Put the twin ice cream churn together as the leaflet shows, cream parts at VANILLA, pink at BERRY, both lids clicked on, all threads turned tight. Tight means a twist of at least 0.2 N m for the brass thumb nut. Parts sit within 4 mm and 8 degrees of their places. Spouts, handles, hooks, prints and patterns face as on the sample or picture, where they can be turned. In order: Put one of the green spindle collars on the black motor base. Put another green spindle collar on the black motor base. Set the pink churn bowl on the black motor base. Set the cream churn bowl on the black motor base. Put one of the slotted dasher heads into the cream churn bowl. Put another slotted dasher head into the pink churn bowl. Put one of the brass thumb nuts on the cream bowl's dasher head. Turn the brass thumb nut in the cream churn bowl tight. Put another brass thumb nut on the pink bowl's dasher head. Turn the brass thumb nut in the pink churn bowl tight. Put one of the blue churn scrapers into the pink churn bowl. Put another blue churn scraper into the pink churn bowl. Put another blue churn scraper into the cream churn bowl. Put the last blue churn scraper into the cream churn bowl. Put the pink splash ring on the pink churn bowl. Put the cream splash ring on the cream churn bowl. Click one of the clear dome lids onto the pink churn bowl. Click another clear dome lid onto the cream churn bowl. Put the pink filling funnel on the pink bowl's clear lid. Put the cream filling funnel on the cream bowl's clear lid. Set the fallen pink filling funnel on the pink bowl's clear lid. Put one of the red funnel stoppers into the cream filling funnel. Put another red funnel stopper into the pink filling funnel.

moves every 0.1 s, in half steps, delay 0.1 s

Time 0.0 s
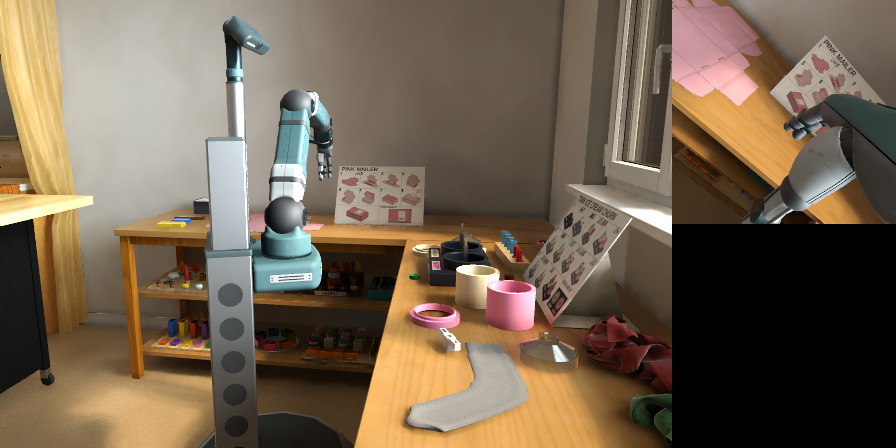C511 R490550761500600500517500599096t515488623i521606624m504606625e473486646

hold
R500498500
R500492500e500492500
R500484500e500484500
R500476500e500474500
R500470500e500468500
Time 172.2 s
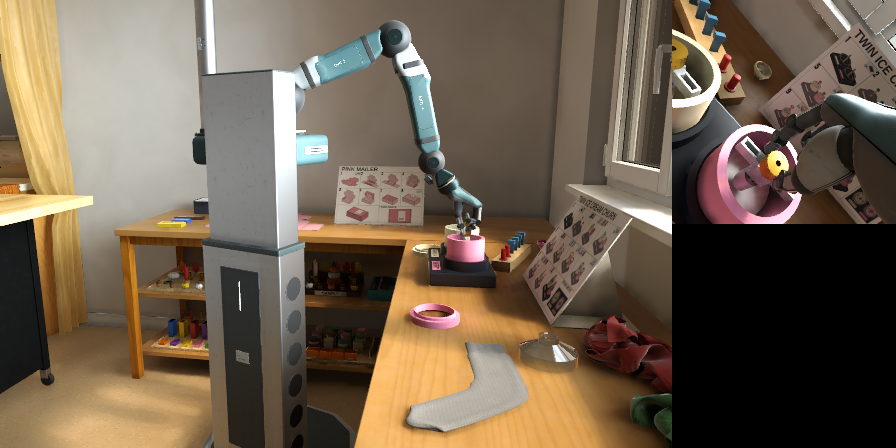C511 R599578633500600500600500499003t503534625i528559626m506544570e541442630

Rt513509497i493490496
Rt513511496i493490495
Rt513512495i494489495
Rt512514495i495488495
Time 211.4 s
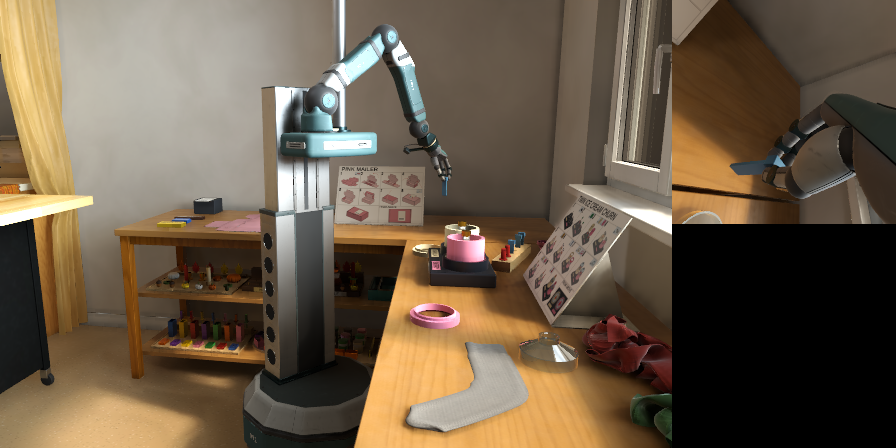C511 R611553770528594481564497577007t516534624i522556626m504556625e546423737

R489498390499520499500
R490498389499520499500
R492498390499522499500
R492498390500524497500
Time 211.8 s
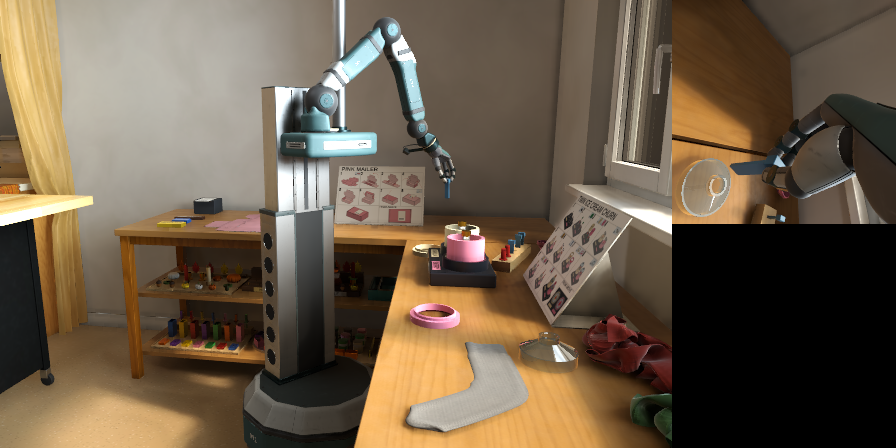C511 R608552747526594477575496567007t517534624i522556626m504556625e547420727

R490500389499524499500t501516495m500496499
R490500389499524499500
R492500390499524499500
R490500389499526499500
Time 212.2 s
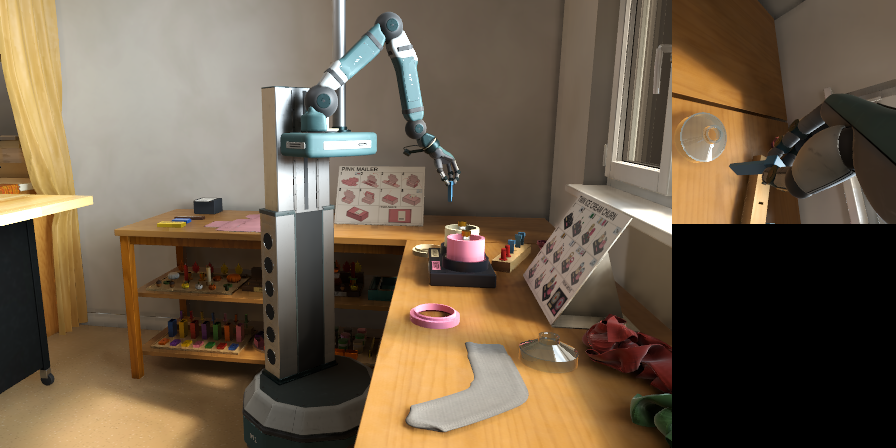C511 R606553725522594473585495552007t516534624i522555626m504557625e548418716

R490500389499526499500
R489500387499526499500
R490500389499526499500
R490502389499526499500
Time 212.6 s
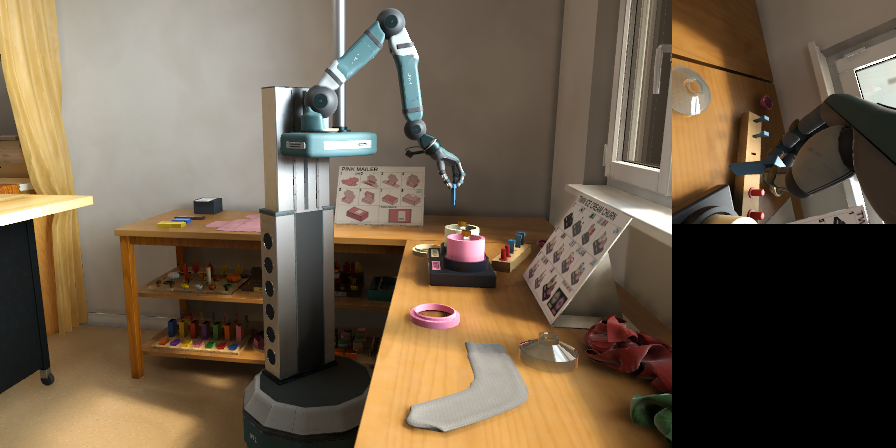C511 R604552702517593469594494535007t516534624i522555626m504557625e547418705

R487502389499526499500
R489502387499526499500
R489502387499526499500
R489502387499526499500
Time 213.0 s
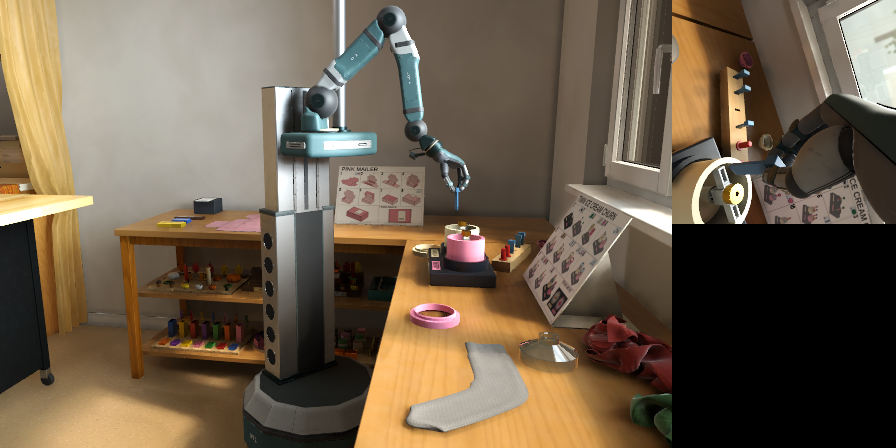C511 R602553679512593465598494516007t516534624i522555626m504557625e546419693

R487502389499526499500
R487502389499524499500
R487504389497524500500
R489506390497522500500
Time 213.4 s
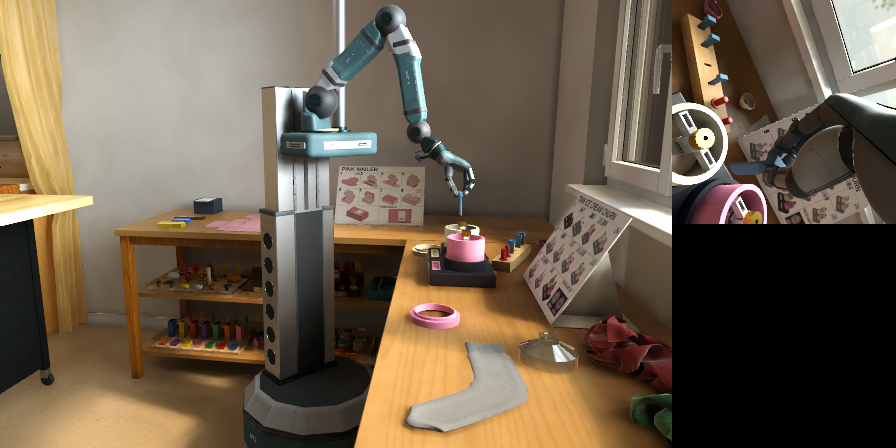C511 R600554656506593463600493498007t516534624i522555626m504557625e544421682

R487506392499522499500
R488506397499520499500
R489506414499516499500
R491506438499512499500
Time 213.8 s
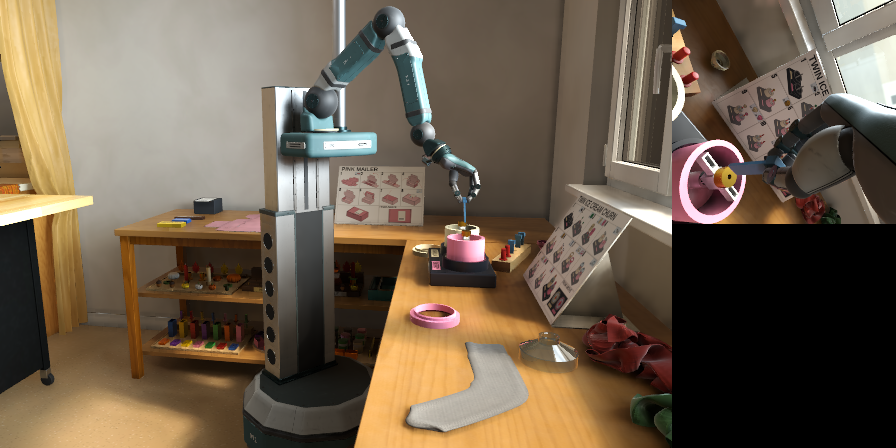C511 R597555634501593462598492482007t516534624i522555626m504557625e542425672

R495502466
hold
R497500497499500501500
R499500499
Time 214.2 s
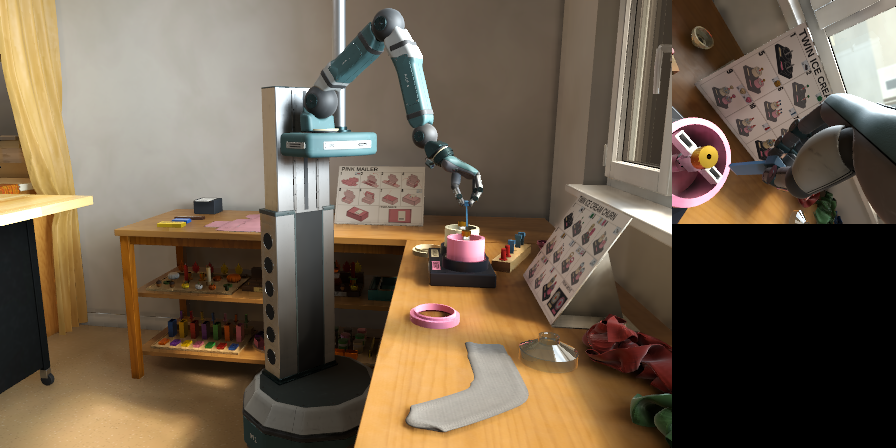C511 R597556628499592462597492479007t516534624i522555626m504557625e542426670

hold
hold
hold
R501518501502498504500
R503536500502496507500
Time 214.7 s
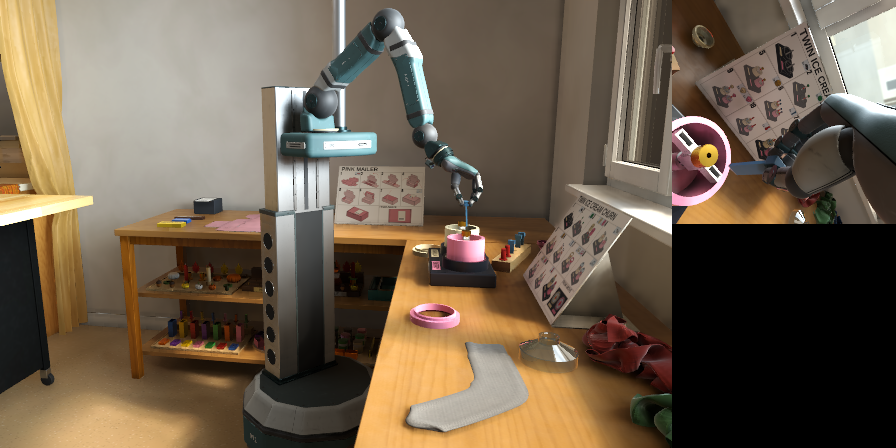C511 R597556628499592462597492479007t516534624i522555626m504557625e543427670

R504540498502496507500
R503536500
R500538500
R500544500
